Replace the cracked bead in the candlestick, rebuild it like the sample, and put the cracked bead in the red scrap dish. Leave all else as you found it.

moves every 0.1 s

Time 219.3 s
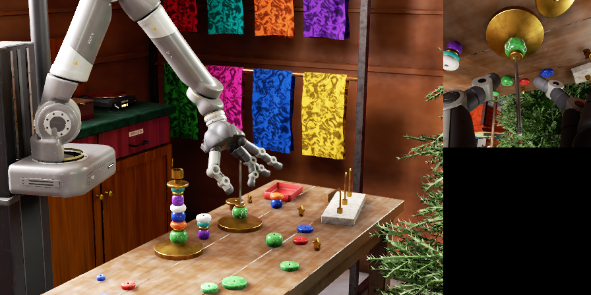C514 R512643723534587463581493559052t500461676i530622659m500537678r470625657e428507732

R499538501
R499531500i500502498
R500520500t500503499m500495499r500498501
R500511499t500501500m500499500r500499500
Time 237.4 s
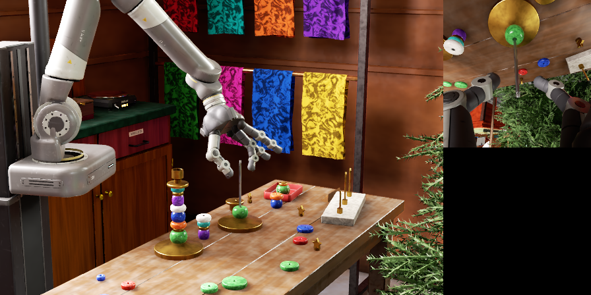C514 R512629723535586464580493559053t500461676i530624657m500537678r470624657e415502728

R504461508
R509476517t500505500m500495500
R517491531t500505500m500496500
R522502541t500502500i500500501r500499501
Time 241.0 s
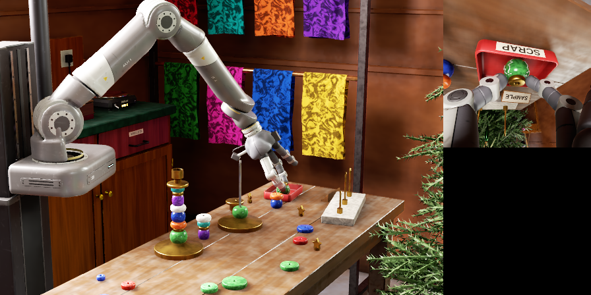C514 R547659792550586494524493597028t500472676i530621661m500524678r470622660e457531752

Rt500505498i500499500m500492497r500499501
Rt500506498i500499501r500497502
R500499500i500499500m500494498r500497502
R500497500i500501499m500494499r500498502
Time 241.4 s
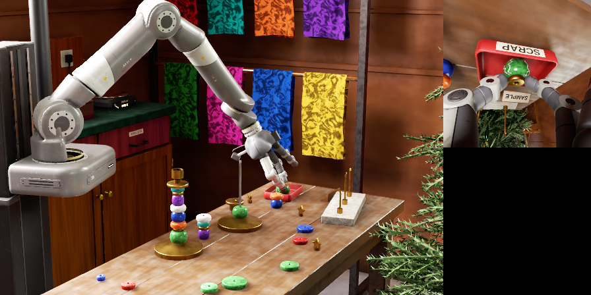C514 R547659792550586494524493597024t500474675i530617664m500521677r470618662e457531752

R500491500i500499500r500494504
R499484499t500505499i500493505m500493498r500493505
R495475491500502500500i500492506m500494498r500493505
R491468482500505500500i500492505r500492505
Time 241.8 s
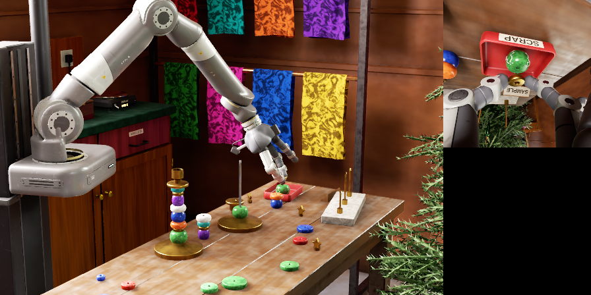C514 R547652791550586493525493597023t500475675i530612667m500521678r470612667e454527749

R486465473500508500500i500493505m500493498r500492505
R483466466500512500500t500506498i500493504m500491497r500493504
R481468463500513500500t500507498i500493504m500489497r500493504
R481469461500513501500t500508498m500488496r500494503
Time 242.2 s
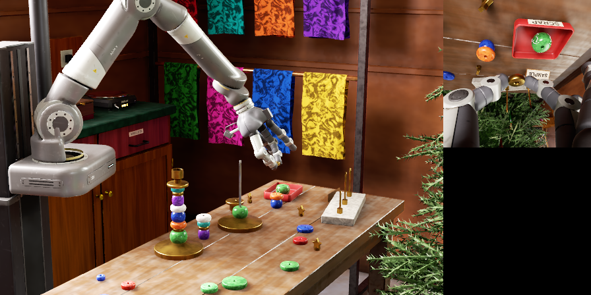C514 R539637777549586486539492592022t500475675i530603673m500521678r470603673e442516742

R480471459499513501500t500509497i500495502m500486495r500494503
R480473459499513501500t500510497i500496502m500485495
R480474459499513500500i500496502r500496502
R479475458500513500500i500496502
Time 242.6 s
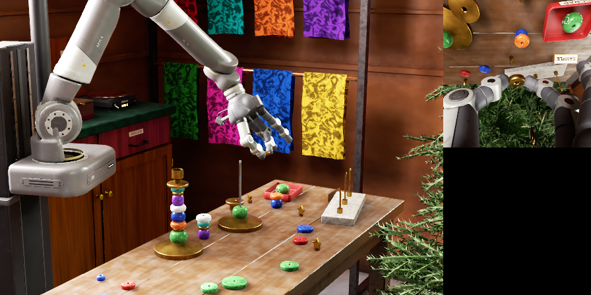C514 R531626761546586478554493584021t500476675i530598675m500521678r470597675e429508736

R479476456500513501500t500509497m500485494
R479478456499513501500
R478481456499514501500
R478485456499513501500
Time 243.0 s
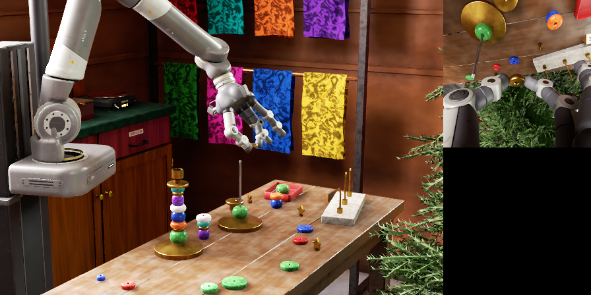C514 R520615740540586469571493570021t500476675i530595676m500521678r470595676e416502730

R479492457500512500500
R482500461500510500500
R488508475499506501500t500508498m500487496r500499500
R494512488t500506498i500499500m500489496
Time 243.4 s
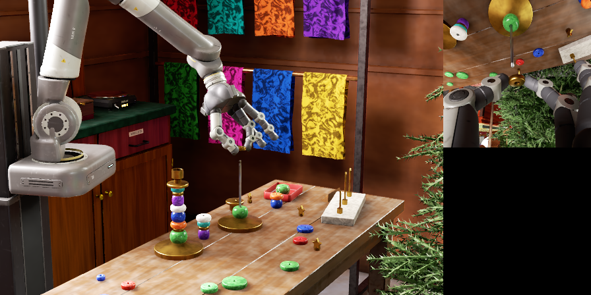C514 R512615724535586464580493560021t500476675i530595676m500521678r470595676e409501727

R499509496m500491497
R500503499t500503499i500501499m500494498r500501499
Ri500503498r500503499
Ri500504498r500504498
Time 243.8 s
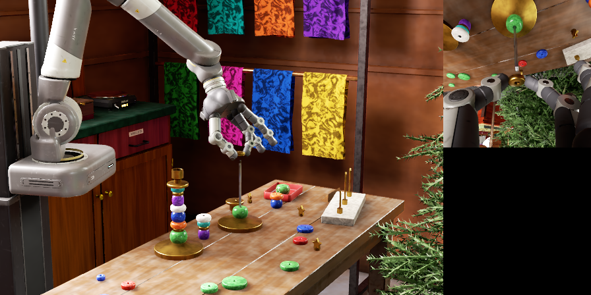C514 R512617723534586463580493559022t500475676i530595676m500521678r470595676e410501727

R500501500t500504499i500504498r500504498
R500504500
R500508500
R501509500
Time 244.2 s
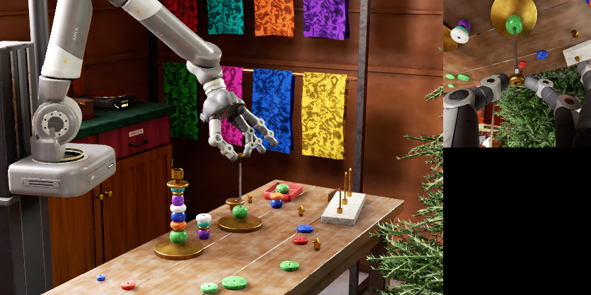C514 R512619723534586463580494559023t500475676i530599674m500521678r470599674e411501728

R500510500
R500516500
R500525500
R500534500
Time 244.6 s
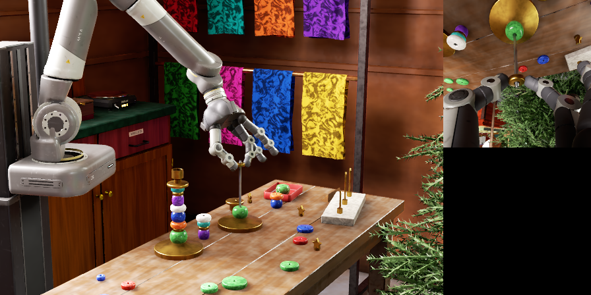C514 R512627723534586463580494559023t500475676i530599674m500521678r470599674e417503728

R500539500i500501500m500493498
R499542500t500506498i500499501m500491497r500499501
R499541500t500507498i500497502m500490497r500497501
R499535500t500508497m500488496r500497502
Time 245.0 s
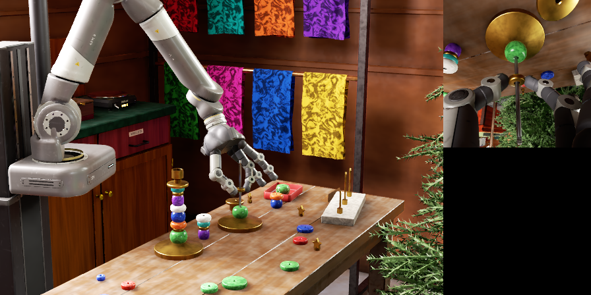C514 R512645723534586463580494559022t500475676i530598675m500521678r470598675e430507732

R499527500t500509497i500497501m500487495r500497501
R500518500t500510497m500485495r500498501
R500510500
R499504500t500508497i500499500m500487495
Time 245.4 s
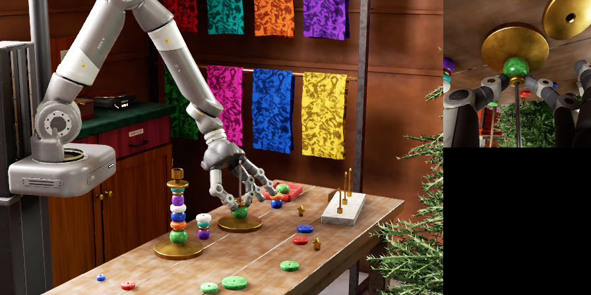C514 R512654723534586463580494559021t500476675i530595676m500521678r470595676e437511734

Rt500507498m500488496
R500501500t500508497m500487495
Rt500509497m500485494
Rt500507498m500488496
Rt500502500m500496499
